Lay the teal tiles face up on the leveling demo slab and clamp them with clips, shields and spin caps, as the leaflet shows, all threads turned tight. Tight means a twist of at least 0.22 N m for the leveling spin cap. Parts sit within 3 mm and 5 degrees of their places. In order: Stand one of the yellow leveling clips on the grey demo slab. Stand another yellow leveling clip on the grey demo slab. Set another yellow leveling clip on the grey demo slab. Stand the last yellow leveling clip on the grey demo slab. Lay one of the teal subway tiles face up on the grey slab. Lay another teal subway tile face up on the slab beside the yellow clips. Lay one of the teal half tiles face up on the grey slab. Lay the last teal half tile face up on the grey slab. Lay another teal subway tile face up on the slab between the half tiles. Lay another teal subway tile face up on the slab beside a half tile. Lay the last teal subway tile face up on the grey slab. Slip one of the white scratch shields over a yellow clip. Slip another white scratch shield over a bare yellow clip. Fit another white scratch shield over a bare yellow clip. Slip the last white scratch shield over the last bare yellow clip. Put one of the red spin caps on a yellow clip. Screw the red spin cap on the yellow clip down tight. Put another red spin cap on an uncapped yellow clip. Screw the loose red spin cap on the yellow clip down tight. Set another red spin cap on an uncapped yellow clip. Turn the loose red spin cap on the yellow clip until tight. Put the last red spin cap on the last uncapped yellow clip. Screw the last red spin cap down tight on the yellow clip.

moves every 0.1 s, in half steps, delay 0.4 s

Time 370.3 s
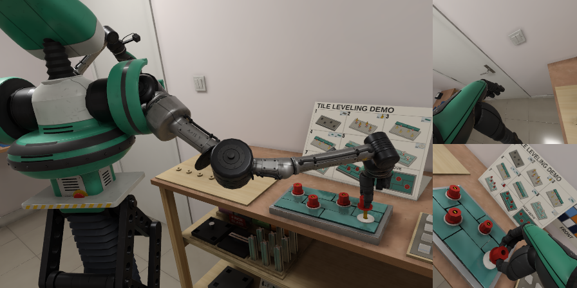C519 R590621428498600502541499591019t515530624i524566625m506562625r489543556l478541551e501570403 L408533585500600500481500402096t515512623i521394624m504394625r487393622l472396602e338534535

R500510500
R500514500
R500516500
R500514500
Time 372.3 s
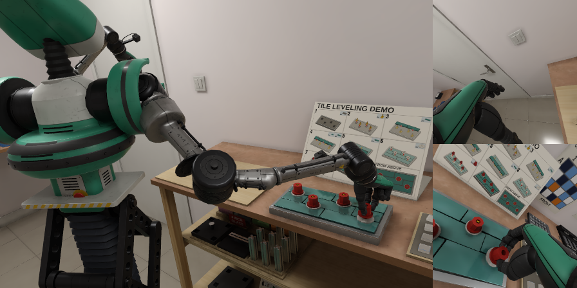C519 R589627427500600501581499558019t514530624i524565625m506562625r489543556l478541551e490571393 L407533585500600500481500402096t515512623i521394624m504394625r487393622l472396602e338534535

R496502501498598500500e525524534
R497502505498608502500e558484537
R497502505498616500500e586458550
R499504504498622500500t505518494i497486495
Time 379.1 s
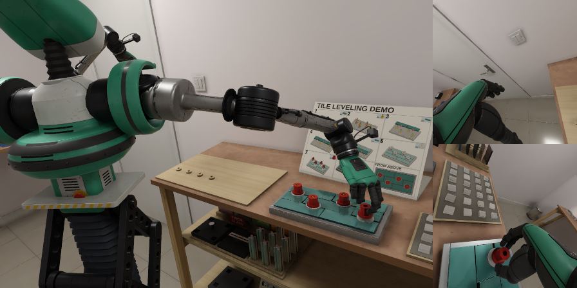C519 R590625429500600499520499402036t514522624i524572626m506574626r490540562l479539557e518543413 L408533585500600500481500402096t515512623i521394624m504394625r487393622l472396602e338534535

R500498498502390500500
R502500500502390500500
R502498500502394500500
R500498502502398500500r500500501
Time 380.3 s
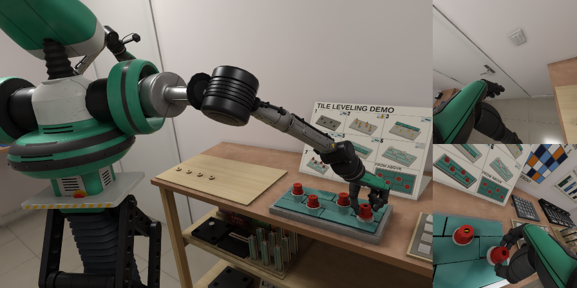C519 R589627427499600499595501531035t515522624i524572626m506572625r490541566l479539559e504530391 L407533585500600500481500402096t515512623i521394624m504394625r487393622l472396602e338534535

R501502504502424500500t500504500i500494500m500495500
R500502502500408500500
R501500504500414500500t500504500i500494500m500495500
R500498502500444498500t500504500i500495500m500495500
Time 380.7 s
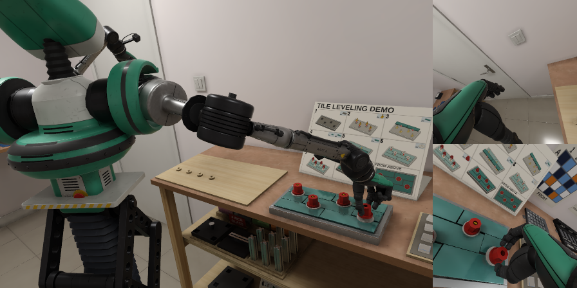C519 R590627426500600499579501561035t515522624i524572626m506572625r490541566l479539559e500543388 L407533585501600500481500402096t515512623i521394624m504394625r487393622l472396602e338534535

Rm500495500
R500498498498498500500t500502499i500498499m500499499
R499500496498526500500t500509498i499494498m500497498r500500498l500500499
R499502494498566500500t501517495i498490497m500494497r500500497l500500497
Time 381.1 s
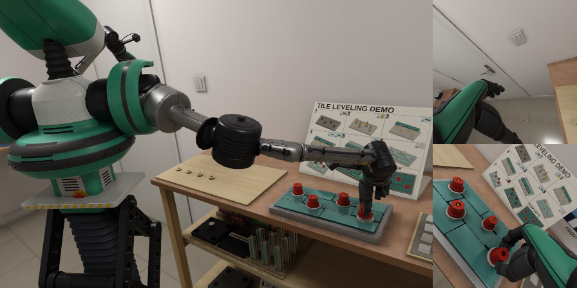C519 R590627428499600500534500594026t515525624i524566626m506567625r490541566l479539559e506554398 L408533585501600500481500402096t515512623i521394624m504394625r487393622l472396602e338534535

R497500495500590500500t502520494i498489496m500493497e448462425
R497498496500584498500t504519494i498487496m500492497r500500497
R497498496500572498500r500500497l501501498
R500498498500564498500l501501498
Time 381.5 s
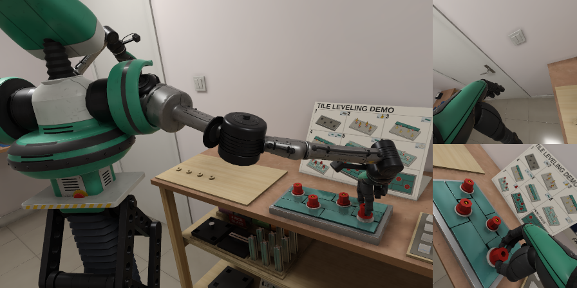C519 R590627428500600499530501595022t515527624i524565625m506564624r490541566l479539559e507555399 L407533585500600500481500402096t515512623i521394624m504394625r487393622l472396602e338534535

R498498500502554500500r500500497l501501498
R498498502502542500500t504517496m499494498l500500498
R498498502500536500500t504515496i498489497m499495498r500500497l500500498e534426536
R498496502500534500500t504512497i498490498m500496499l500500498e524452528
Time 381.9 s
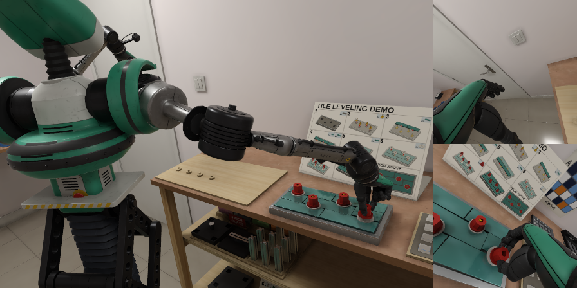C519 R590627426500600499577501564019t514529623i524564625m506562624r490541562l479539556e500544388 L407533585500600500481500402096t515512623i521394624m504394625r487393622l472396602e338534535

R499496504500534500500t504511497r499501498l500501498
R502494502500536500500i498490497r499501498
R503494504500548500500l500501499
R501494506502574498500r500501499
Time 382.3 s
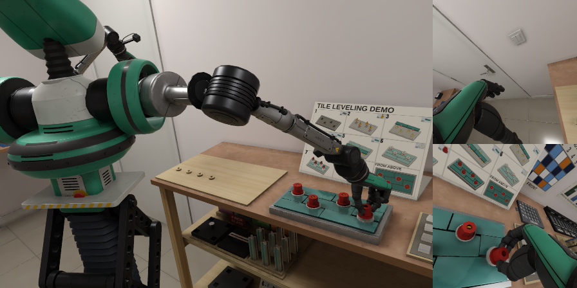C519 R590627426500600499593500536019t514529624i524564625m506562624r491540559l479540554e505528392 L408533585500600500481500402096t515512623i521394624m504394625r487393622l472396602e338534535

R502494510502598498500
R502496510500610498500
R500498510500614500500i499492498m499497499r500502499
R500500508500614502500
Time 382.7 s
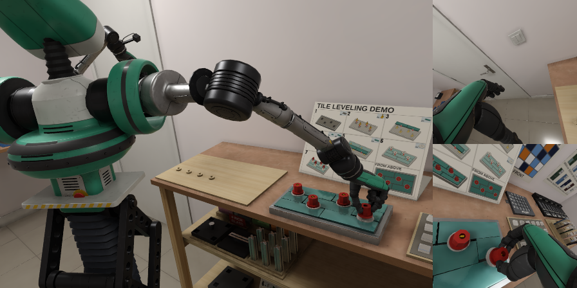C519 R590626427500600499599500510020t515528624i524564626m506562624r490541557l479541552e505528392 L408533585500600500481500402096t515512623i521394624m504394625r487393622l472396602e338534535

R499502506500614502500
R499502504500614502500
R497500505498600502500t503508498i499495498m500498499
R499498504500562502500t501501500i500499500m500499500
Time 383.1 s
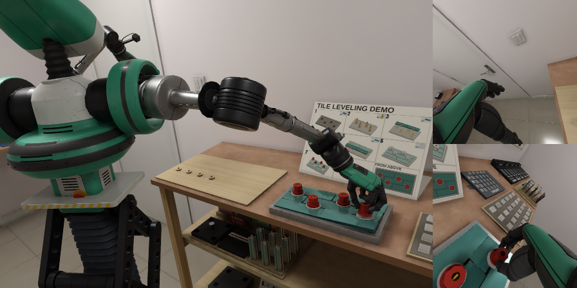C519 R590626428501600500581499442020t514528624i524564626m506561624r490542556l478541551e510536397 L407533585501600500481500402096t515512623i521394624m504394625r487393622l472396602e338534535

R501498504500526502500t500499500i500501500m500501500
R498498500500502502500t500498500i500501500m500501500e504490507
R498496500500496502500t501498500i500502500m500502500
R498498500500496502500t501497500i500503500m500502500
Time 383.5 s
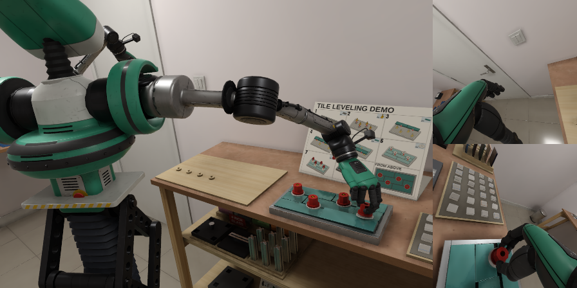C519 R590626429501600499519499402020t514528624i524564626m505562624r490543556l478541551e520538415 L407533585501600500481500402096t515512623i521394624m504394625r487393622l472396602e338534535

Rt501495500i499507500m500507500r500498502l500499502
R500500500t500496500r500499504l501497503
Rt500498500i499504499m501506500r500498507l500498505
Ri500501499m501502500
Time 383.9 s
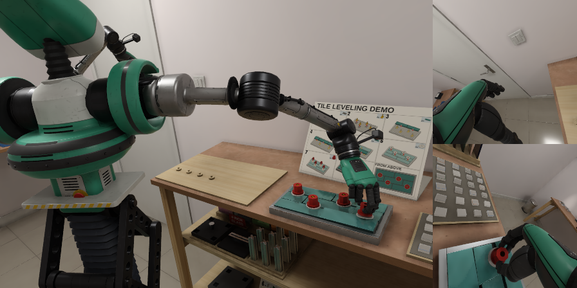C519 R590626429500600499509499400024t514526624i525566626m505564625r490543556l478541551e521537419 L407533585500600500481500402096t515512623i521394624m504394625r487393622l472396602e338534535

Rt500499500m501502500r500500504
R497500496r500500502l501500502
R497502495r500500502
R496502491500492500500
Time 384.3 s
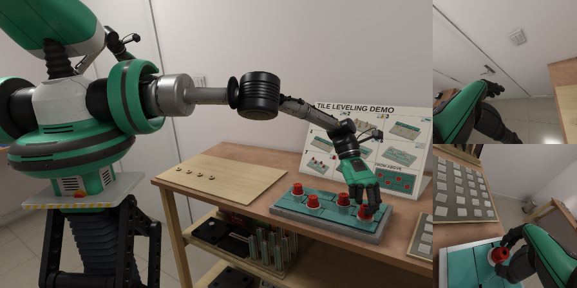C519 R590626429500600499510499400035t515522624i524572626m506571625r490542560l479539554e521537419 L408533585500600500481500402096t515512623i521394624m504394625r487393622l472396602e338534535

R496502491500480500500r500500502l500500502
R496502491500450500500r500499501
R499504496500418500500r500499501
R499502496500398500500
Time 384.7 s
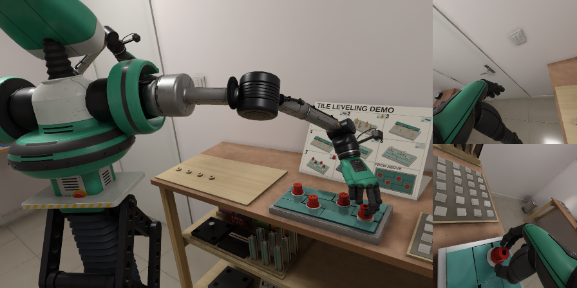C519 R589626428500600499510499401037t515521624i524572625m507573625r490541564l479539557e521537418 L408533585500600500481500402096t515512623i521394624m504394625r487393622l472396602e338534535

R500500498502392500500
R502498498502392500500e451478426
R502498500502394498500
R500498500502426498500
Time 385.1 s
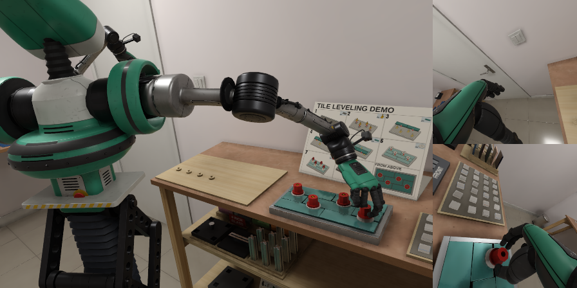C519 R589627427499600499542499409037t515521624i524572625m507573625r490541566l479539559e517536409 L408533585500600500481500402096t515512623i521394624m504394625r487393622l472396602e338534535

R500500498500466498500
hold
R500500500
R500498500502500500500t500501500i500499500m500499500
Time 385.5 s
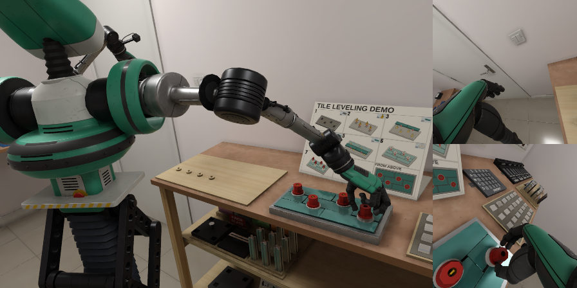C519 R589627427500600499592500462037t515521624i524572625m507573625r490540566l479539559e509531395 L407533585501600500481500402096t515512623i521394624m504394625r487393622l472396602e338534535

R500498500t500507500i500494500m500494500
R500500500500498502500t500505500i500495500m500495500
R500500502500496502500t501507499i500498500m500498500r500500499l500500499
R502500502500494500500t500501500i500498500m500498500r499500500l501500500
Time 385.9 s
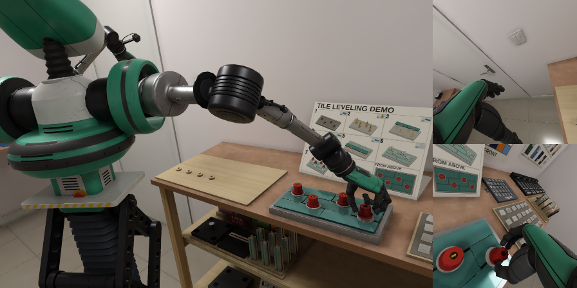C519 R589627427500600498597499476037t515521624i524572625m507573625r490540566l479539559e507530394 L408533585500600500481500402096t515512623i521394624m504394625r487393622l472396602e338534535

R500500500t500503500i500496500m500496500
R500500498500506500500t500497500r500500501l500500501
R498502500500540500500t500498500i500501500m500496500
R498502502500576500500t501506498i499498499m500499499r500500499l500500499
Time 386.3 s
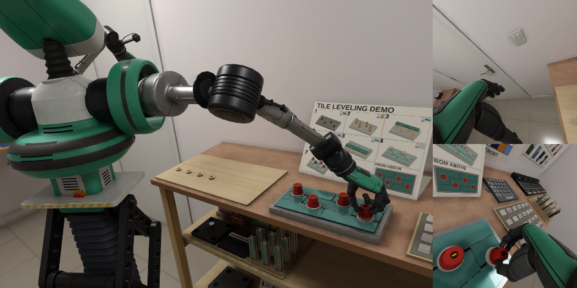C519 R589627427500600499597500478027t515526624i524568625m507568625r490540566l479539559e507530394 L407533585500600500481500402096t515512623i521394624m504394625r487393622l472396602e338534535

R497502505500600500500t501516496i499494498m499496498r500500497l501500497
R497502505500606502500t502522494i499490497m499493497
R497500505498608502500t503519495i499490497r500500497l501501497e544528577 Le500502500
R499500504498606502500t504517495i498489497m500492497r500500497l501500497
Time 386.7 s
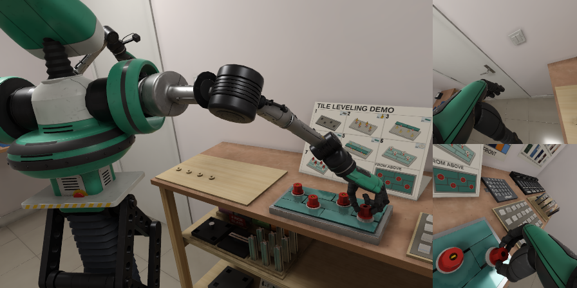C519 R589627426500600499595500469025t515525624i524566625m507564625r490540566l479539560e508530394 L407533585501600500481500402096t515512623i521394624m504394625r487393622l472396602e338534535

R500502502498606502500
R500502502498602502500t504515496i498490498r500500498l500500498
R500500502498578500500t501507498i500496499m500497499r500501500l500501500
R502498502498542500500t499500500i501501500m500501500r500500501l500500501
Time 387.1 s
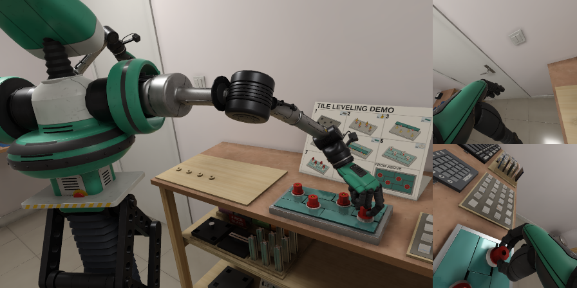C519 R589627427500600500552500414019t513531623i524566625m506563624r490540563l479539557e516535406 L407533585501600500481500402096t515512623i521394624m504394625r487393622l472396602e338534535

R500498500500512500500t499499500i500501500m500502500r500500502
R500498498500496500500t500499500i500502500m500502500e501492496
R499498496500460500500t501498500i500502500m500502500e493484455
R499500496500416500500t501497500i500504500m500504500
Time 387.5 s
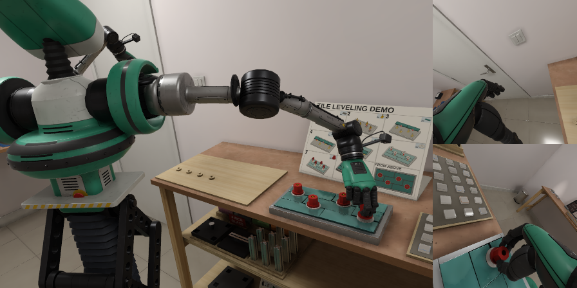C519 R589627428500600500488500401019t514530623i524566625m506563624r490540561l479540554e523537426 L407533585501600500481500402096t515512623i521394624m504394625r487393622l472396602e338534535

R502498498502388500500i500503500
R502496498502378498500t500498500i500501500
R502496498502376498500t500498500i500501500m500502500r500500501l500500502
R500498498502376498500t501500501i499500500m500501501r500500504l500500504e453470420
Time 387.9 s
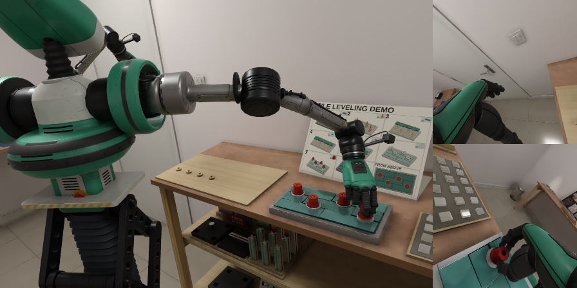C519 R589627428499600500492500400024t513528624i524568625m506566624r490540562l479539556e523536426 L408533585500600500481500402096t515512623i521394624m504394625r487393622l472396602e338534535

R500500500502376500500t501503501i499496500m500497501
R500502500502378500500m500497501
R500500498502408498500t501505500m500496500
R500498498502450498500t500502500i500496500m500495500
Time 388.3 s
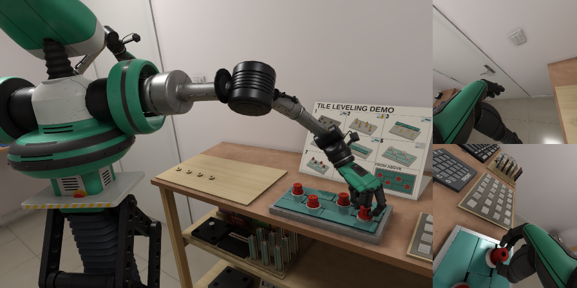C519 R589627427499600499567500426030t514525624i524570625m506569624r490540563l479539556e515530405 L407533585500600500481500402096t515512623i521394624m504394625r487393622l472396602e338534535

R500500500502486500500i500498500m500499500
R502500500500504500500t501508498i500496499m500497499r500500499l500500499
R500502500500540500500t502517495i499494498m500495497r500500497l500500497
R496502501500584500500t502522492i499491497m500492496l501500497
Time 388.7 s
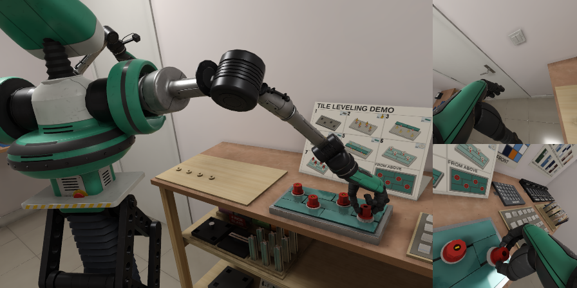C519 R589627427500600499600500496025t515527625i523567625m506567625r490540566l479539559e509523397 L407533585501600500481500402096t515512623i521394624m504394625r487393622l472396602e338534535

R495502503500614500500t502520493r500500497
R497502505498624500500t503520494i498489497m499491497r500500497l501501498
R499502504498624502500t503519494r500500497l501500498
R499502504498624502500r500500497l500500498
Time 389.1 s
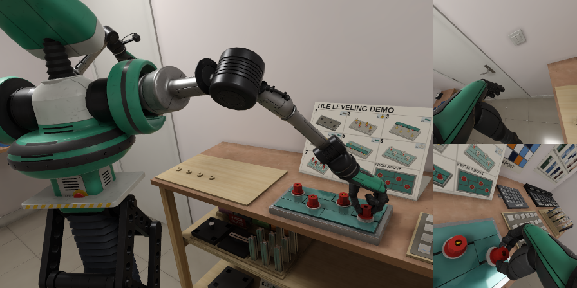C519 R590627426500600499600500493021t515529624i524566625m506564625r490540565l479539558e509524396 L408533585500600500481500402096t515512623i521394624m504394625r487393622l472396602e338534535

R496504503498624502500r500500497l500500498
R496504501498624502500t503518494i499490497m500493497
R498502502498592502500t501508498i500496499m500497499r500500499
R500500502498550502500t499500500i500501500m500501500r500500502l500500501
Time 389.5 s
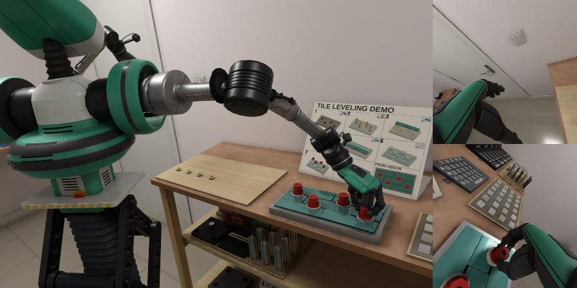C519 R589627427500600500563500422019t514531624i524566625m506564624r490540561l479540555e516530406 L407533585501600500481500402096t515512623i521394624m504394625r487393622l472396602e338534535

R500498500t499499500m500501500r500500502
R500498498500498500500t500499500i499502500m500502500
R497500496500460500500t501498500i500502500m500502500
R499500496500416500500t501497500i500504500m500504500
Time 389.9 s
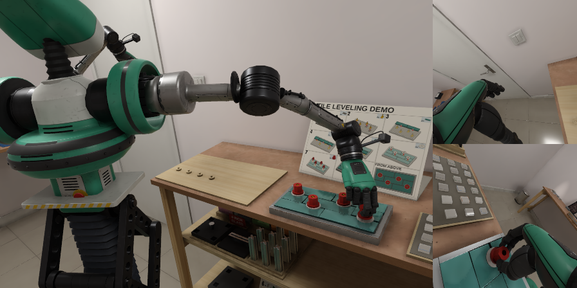C519 R589627428500600500489500401019t514530624i524566625m506563624r491540559l479540553e523536427 L407533585501600500481500402096t515512623i521394624m504394625r487393622l472396602e338534535

R501498496502386498500t501493500i500505500m500505500r500500502l500500502
R502496498502378498500t501495500i500502500m500505501
R500498498502376498500i500501500e455464409
R500498500502376500500t501502500m501500500r499501504l500499504
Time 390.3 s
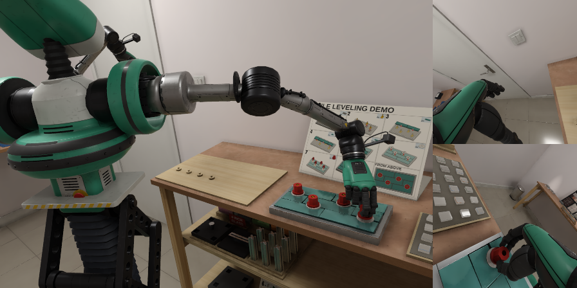C519 R589627428499600500492500400024t514528624i523568625m506566624r491540561l479540554e523536426 L408533585500600500481500402096t515512623i521394624m504394625r487393622l472396602e338534535

R502500500502376500500t500506500i500496500m501495500
R502500498502378498500t500505500
R502498498502408498500t500504500m500496500r500500501e479478476
R499498496502452498500t500504500i500496500m500495500
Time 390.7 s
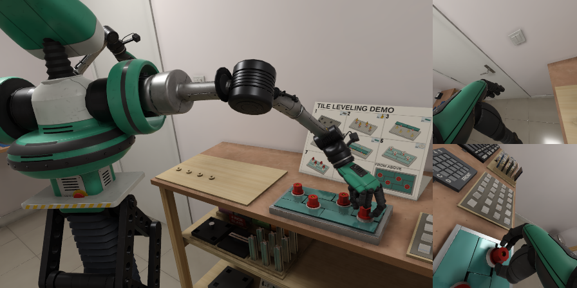C519 R589627427499600499567500426034t515522624i524572625m506571625r491540563l479540556e516529406 L407533585500600500481500402096t515512623i521394624m504394625r487393622l472396602e338534535

Ri500496500
R500500498500504500500t500499500
R500502500500540500500t500505499i500499500m499498499r500500499l501500499
R498504502500584502500t501514496i499496498m499495497r500500497l501501498
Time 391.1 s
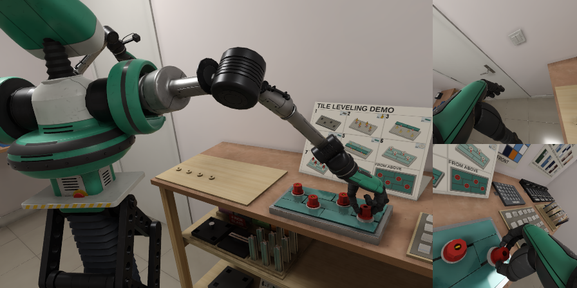C519 R589627427500600499600500496025t515527624i524568625m507566625r490540566l478539560e509523397 L407533585501600500481500402096t515512623i521394624m504394625r487393622l472396602e338534535

R496502503500614500500t502522493i499492497m499492496l501500497
R497502505498624500500i498491497r500500497l501500497
R497502505498624500500i498490498m500491497r500500497l501500497
R499502504498624502500r500500497
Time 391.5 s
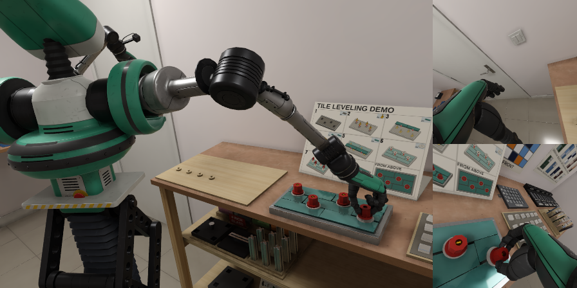C519 R589627427500600499600500493023t515527624i524566625m507564625r490540566l478539560e509524397 L407533585500600500481500402096t515512623i521394624m504394625r487393622l472396602e338534535

R498502502498624502500t504518494i499489497r500500497l500500498
R498502502499624504500t503517495i499491497m500492497l500500498
R500500502498592502500t501508498i499496499m500497499r500500499l500500499
R503498504498550500500t499500500i499501500m500501500r500500501l500500501
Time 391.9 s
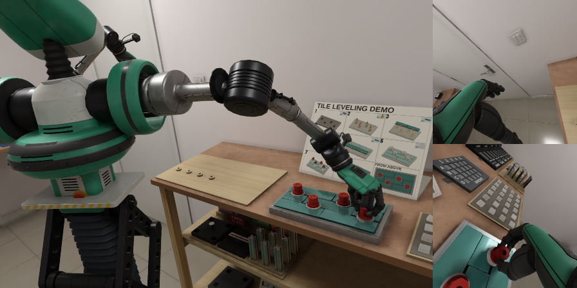C519 R589628427500600500563500422019t514531624i524566625m506564625r490540562l479539556e516530406 L407533585501600500481500402096t515512623i521394624m504394625r487393622l472396602e338534535

R500498500498514500500t499499500i500502500m500502500
R500496498500498500500t500499500i500502500m500502500
R498496498500494500500t501498500i500502500m500502500r500500501
Rt500497500i500504500m500504500
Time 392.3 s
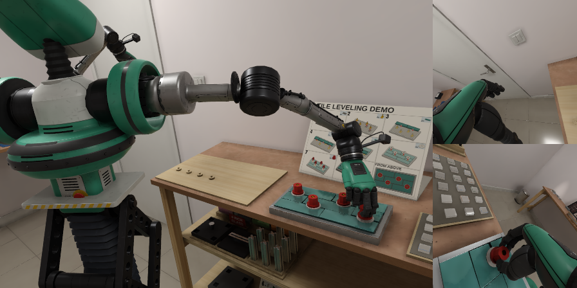C519 R589627428500600500489500401019t515530624i524566625m506563625r490540560l479539554e523536427 L407533585501600500481500402096t515512623i521394624m504394625r487393622l472396602e338534535

Rt501494500m500505500r500500502l500500502
Ri500502500m500505500r500500502l500500503
Rr500500502
R501500496500470500500r500500502
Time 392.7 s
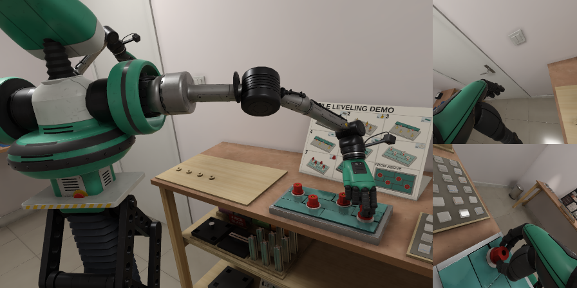C519 R589627428500600500484500401024t514528624i524568625m506566625r490540561l479539555e524536428 L407533585500600500481500402096t515512623i521394624m504394625r487393622l472396602e338534535

R501500494500428500500r500500502l500500502
R501498494500400500500
R502496498500392498500r500500502
R502498498502392498500t500504500i500496500m500496500
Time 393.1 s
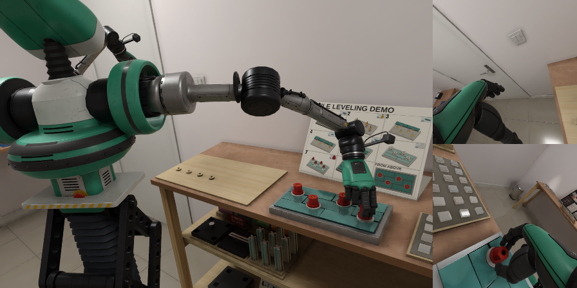C519 R589627428500600500484500401034t515522624i524572625m506571625r490540563l478539558e524536428 L408533585500600500481500402096t515512623i521394624m504394625r487393622l472396602e338534535

R500500500502394500500
R500500500502420500500i500496500m500496500
R500498500500456500500t500503500i500496500m500496500
R500500500t500503500i500496500m500496500
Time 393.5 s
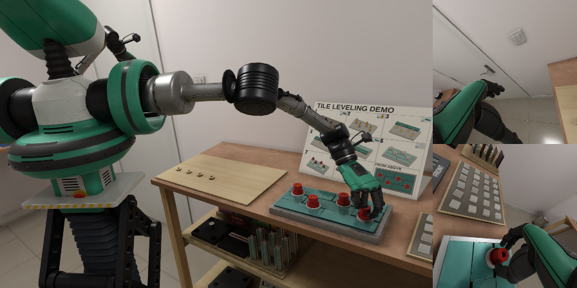C519 R589627427499600498543499410035t515522624i524571625m506572625r490540565l478539560e519531412 L408533585500600500481500402096t515512623i521394624m504394625r487393622l472396602e338534535

R500502500502504500500i500496500m500496500
R498502500502536500500t501503500i500499500m500499500r500501499
R498502500500574500500t502511497i499495498m500497498r500500498l501500498e524528538
R499502504500600500500t502519494i499492497m500494497r500500497
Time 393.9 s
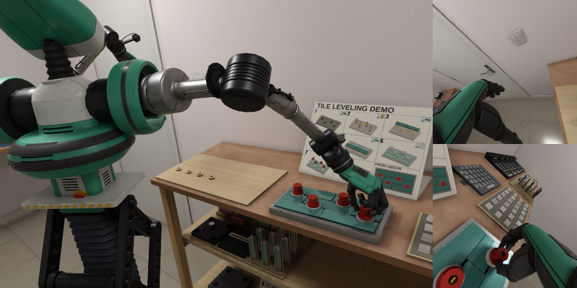C519 R589627426500600498584499446026t515526624i524567625m506567625r490540566l478539560e513526402 L407533585501600500481500402096t515512623i521394624m504394625r487393622l472396602e338534535

R499502506498608500500t502519494i498490497m500493497r500500497l501501497
R499502504498610502500t504518495i498488497m499492498r500500497
R500502502498610502500t504516496i498490498m499493498
R500500502498582500500t502507498i500496499m500497499r500500499
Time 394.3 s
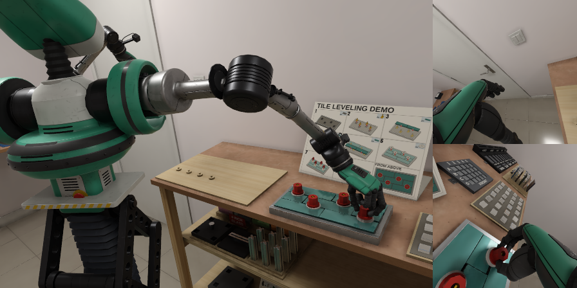C519 R589627426500600499569500428022t515528624i524566625m506564625r490540566l478539559e515528405 L407533585501600500481500402096t515512623i521394624m504394625r487393622l472396602e338534535

R500500502500544500500t500501500i500501500m501502500r500500502l500499501
R500500500500514500500t500499500i500502500m501502500r500500502
R502498500500498500500i500503500m500503500
R500498500500494500500t501498500i500503500m500503500
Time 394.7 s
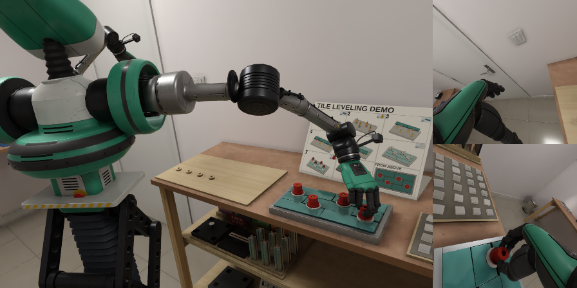C519 R589627427499600500501500400018t513529624i524564625m506561624r490540562l479540556e523535423 L407533585501600500481500402096t515512623i521394624m504394625r487393622l472396602e338534535

R500498500t501497500i500504500m500504500
Rt501496500
Rt500498500
R500500500500498500500t501498500m500503501r500500501l500500501
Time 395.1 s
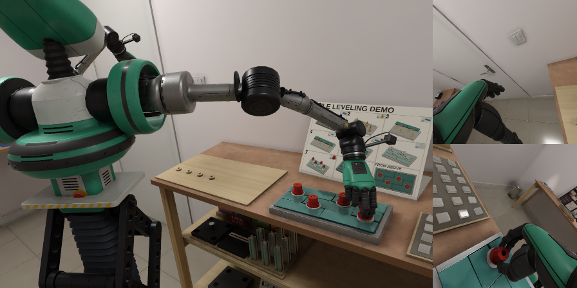C519 R589627428500600499483499401022t512528624i524567625m507564624r491540564l479539557e524536430 L407533585500600500481500402096t515512623i521394624m504394625r487393622l472396602e338534535

R499500496500470500500t502498500i500501500m500503501l500500502
R497498496500432500500m500503501r500500502
R497496496500404500500
R500496498500396500500i500499500m500499500
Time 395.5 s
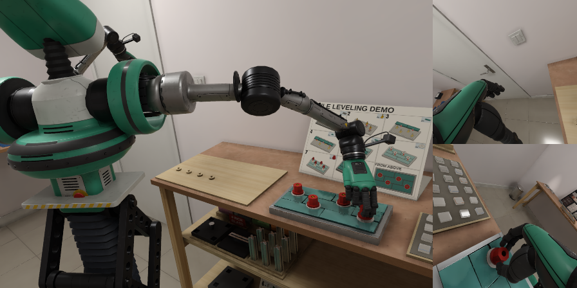C519 R589627428500600500484499401030t513525624i524571625m507568624r491540564l479539557e524536429 L408533585500600500481500402096t515512623i521394624m504394625r487393622l472396602e338534535

R502498498500396500500t500504501i500495500m500495500
R502500498502396500500e463472428
R500500500502422500500i500495500m500495500
R498500498502458500500t500505500i500495500m500496500
